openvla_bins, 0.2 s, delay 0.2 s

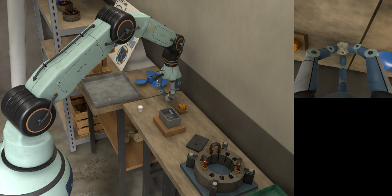R 100 -19 1457, -2 84 55, -16 -54 82, 26, tips 0 -21 147, 18 10 146, -18 10 146. Base. Camera 1659, 2 -83 -55

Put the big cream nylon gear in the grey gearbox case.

128 128 128 128 128 128 31 128 132 128 125 126 128 131 126 128 128 128 128
